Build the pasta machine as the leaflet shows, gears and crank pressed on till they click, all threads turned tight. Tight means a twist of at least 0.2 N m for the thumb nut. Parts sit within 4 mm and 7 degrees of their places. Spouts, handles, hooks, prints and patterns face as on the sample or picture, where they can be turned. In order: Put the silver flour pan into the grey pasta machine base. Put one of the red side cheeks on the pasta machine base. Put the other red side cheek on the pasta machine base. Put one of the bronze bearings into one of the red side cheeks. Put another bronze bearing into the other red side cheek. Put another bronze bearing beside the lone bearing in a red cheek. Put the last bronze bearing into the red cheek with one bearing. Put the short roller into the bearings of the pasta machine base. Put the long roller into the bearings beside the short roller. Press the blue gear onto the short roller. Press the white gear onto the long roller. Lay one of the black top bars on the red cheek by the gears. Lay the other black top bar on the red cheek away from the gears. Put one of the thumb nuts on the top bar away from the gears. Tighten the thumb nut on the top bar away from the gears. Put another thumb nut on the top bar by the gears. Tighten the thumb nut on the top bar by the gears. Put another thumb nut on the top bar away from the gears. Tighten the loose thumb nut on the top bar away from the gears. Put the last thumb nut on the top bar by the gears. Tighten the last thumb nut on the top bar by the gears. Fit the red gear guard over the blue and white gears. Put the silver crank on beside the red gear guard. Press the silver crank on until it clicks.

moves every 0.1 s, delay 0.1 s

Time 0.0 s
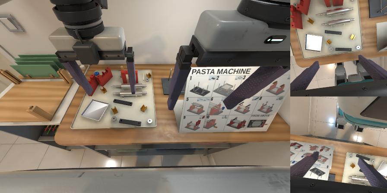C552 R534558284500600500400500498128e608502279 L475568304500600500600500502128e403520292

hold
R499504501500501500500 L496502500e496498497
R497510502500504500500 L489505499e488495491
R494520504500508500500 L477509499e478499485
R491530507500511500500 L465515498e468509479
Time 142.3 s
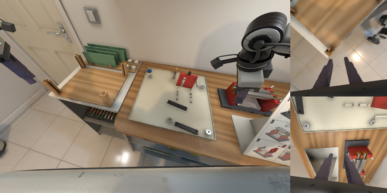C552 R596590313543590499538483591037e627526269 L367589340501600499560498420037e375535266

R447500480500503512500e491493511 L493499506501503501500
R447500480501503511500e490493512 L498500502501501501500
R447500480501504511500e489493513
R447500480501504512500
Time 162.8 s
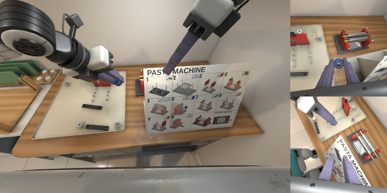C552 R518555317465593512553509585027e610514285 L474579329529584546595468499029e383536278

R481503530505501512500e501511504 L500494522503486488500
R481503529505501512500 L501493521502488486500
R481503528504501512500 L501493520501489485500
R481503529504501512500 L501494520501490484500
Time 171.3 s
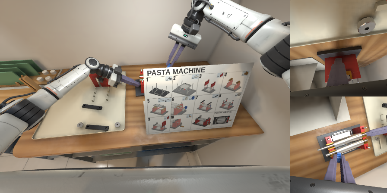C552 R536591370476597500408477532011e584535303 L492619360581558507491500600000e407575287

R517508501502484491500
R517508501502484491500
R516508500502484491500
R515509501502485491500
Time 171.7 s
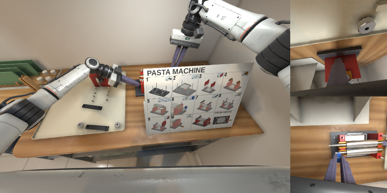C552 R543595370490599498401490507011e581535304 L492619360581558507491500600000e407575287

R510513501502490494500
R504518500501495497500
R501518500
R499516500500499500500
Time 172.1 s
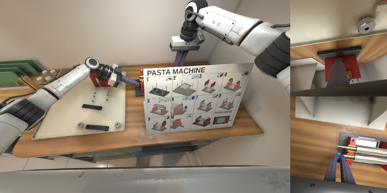C552 R547600371499600500400499491011e582537304 L492619360581558507491500600000e407575287

R498509500
hold
R500500500
hold
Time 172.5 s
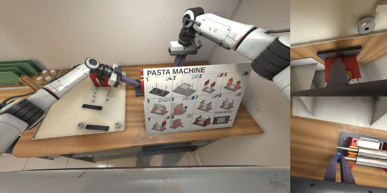C552 R547605371499600500401499490011e582539304 L492619360581558507491500600000e407575287

R500500499
R499500498
R497500498
R495500498
R493500499
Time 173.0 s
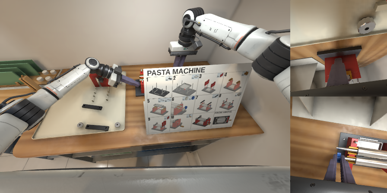C552 R547605370499600500401499490011e582539304 L492619360582558507491500600000e407575287

R492500499
R492500499
R492500499
R495500500
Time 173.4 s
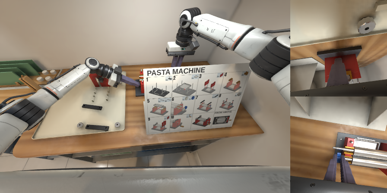C552 R544605370499600500401499490011e580539304 L492619360581558507491500600000e407575287

R497500500
hold
hold
R494500499499500502500 L503500500
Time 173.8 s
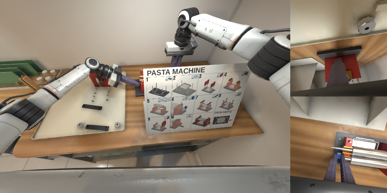C552 R543605370500600500400500490011e580539304 L492619360581558507491500600000e407575287

R489500498499499503500 L506500500
R485500498500498504500 L506500500
R480501497500498506500 L508499499500501499500
R476501497499497507500 L510499498
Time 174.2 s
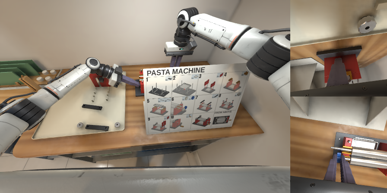C552 R542605370500600500400500490012e579539305 L492619360581558507491500600000e407575287

R472501496499496508500 L513498498500501498500
R469501496499496509500 L515498497500502497500
R467502495499496510500 L517497497
R466502495
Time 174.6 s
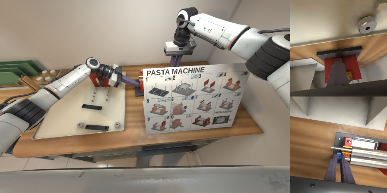C552 R541605370500600499400500490012e578539305 L492619360581558507491501600000e407575287

R467502495
R473501496499497508500 L513497498501501498500
R479501497500498506500 L508498499
R486501498500498505500 L506499500500500498500
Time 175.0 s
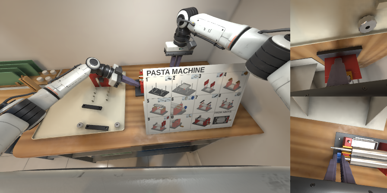C552 R541605370500600499400500490012e578539305 L492619360581559507491500600000e407575287

R491501499500499503500 L504499500
R495500499499500502500 L503499500
R499500500500500501500 L501500500
R501500500 L500500500500500500500
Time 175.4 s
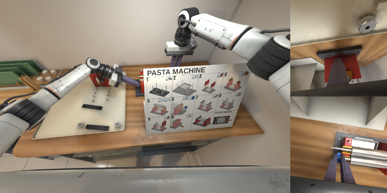C552 R542605369500600499400500491012e579539305 L493619360581558507491500600000e408575287

R502500500 L499500500
R502500500
R503500500
R501500500
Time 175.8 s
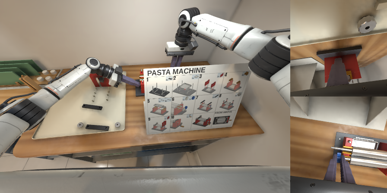C552 R543605369499600500400499491011e580539304 L493619360581558507491500600000e408575287

R501500500
R501500500499500500512
hold
hold
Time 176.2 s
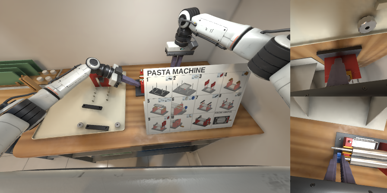C552 R543605369500600499400499491011e580539304 L493619360581558507491500600000e408575287

hold
hold
hold
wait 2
R500493500 L493497500
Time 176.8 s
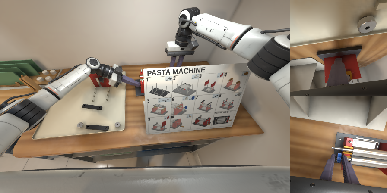C552 R543605369499600499400499491023e580539304 L493619360581558507491500600000e408576287

R500483500 L486491499500500500540
R499468499 L483478498500500500540
R499456497 L483465498500500500540
R499451493 L486456499500500501540
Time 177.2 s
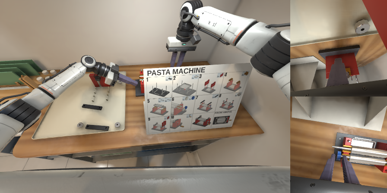C552 R543597369499600499400499491023e580535304 L488614360581558507491500600000e404574285

R499450488500501500500 L487456500499499504535
R499453481500502500500 L476467502497497509500
R498456474500502500500 L464481503496496513500e487470503
R497462466500503500500e520479489 L457490503496495515500
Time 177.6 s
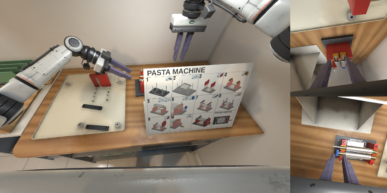C552 R542576364499600500400499492023e582525302 L480597360577564508488501599046e398564286

R496468460500503500500e523474485 L455495503496495516500
R496475455499503500500e524472481 L456497503496495517500
R496482451499504500500e523479482 L456497504496495517500
R495489449499505500500e523489484 L455496503495495517500
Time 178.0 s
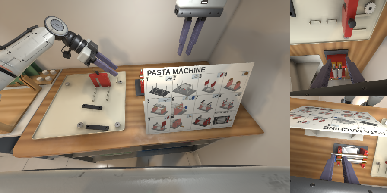C552 R541561347500600501400500496023e592514296 L461593361559580509480503598046e394553287

R495494449499505500500e521495486 L455496503495495516500
R495496448498504500500e519495486 L455496503496495516500
R495498447498504500500e517495486 L455496503496495517500
R495498447499504500500e514495487 L455495503496495517500
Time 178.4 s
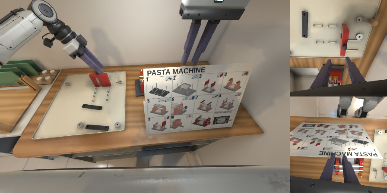C552 R539557325500600501400500503023e602510289 L440592363537593507472504596046e394545288

R494499448499504500500e512494488 L456495502496495517500
R494505449499505501500e510495489 L457494502496495516500
R495513452498504501500e509499492 L460494502497496515500
R496527464498503500500e507505497 L470496502498497512500
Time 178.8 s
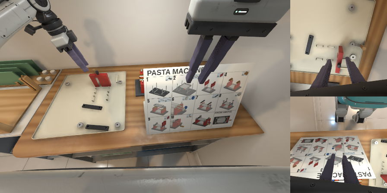C552 R537557305500600501400500509023e607507283 L423590364515599503464502593046e396538290

R497537478 L481498501498498508500
R498533489 L491500501
R499522497
R500511500 L500500500
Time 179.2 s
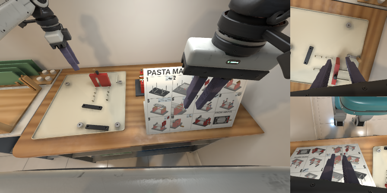C552 R536570291501600500401501512023e610511283 L411588364500600500460500592046e399535291

hold
hold
R499500500
B500500499
B500500491
